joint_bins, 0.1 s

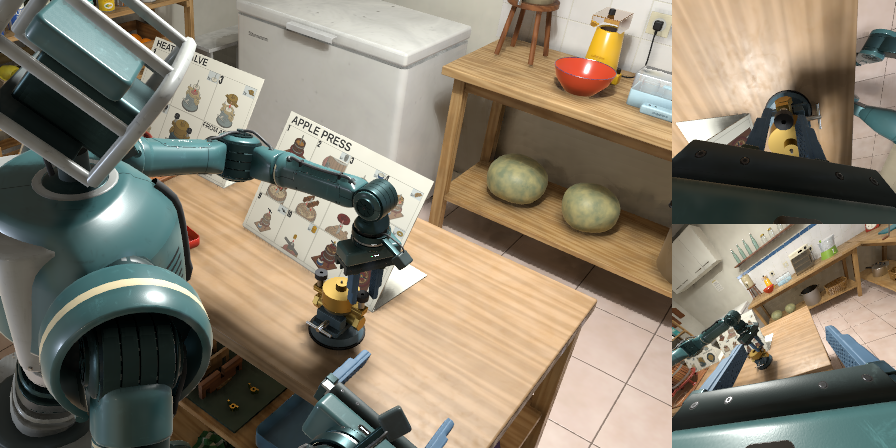R joints -10 29 62 138 -78 82 -7, 328 -343 357, 81 56 -18, 50 -82 -28, 110. L joints 72 22 -76 83 73 -95 151, 504 81 125, -1 0 -100, -100 -4 1, 34. Torso joints 405. Base. Camera 3 -795 949, 37 75 -55, 92 -39 8

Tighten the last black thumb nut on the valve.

128 128 128 128 128 128 128 255 129 128 127 128 129 129 101 4 128 128 128 128
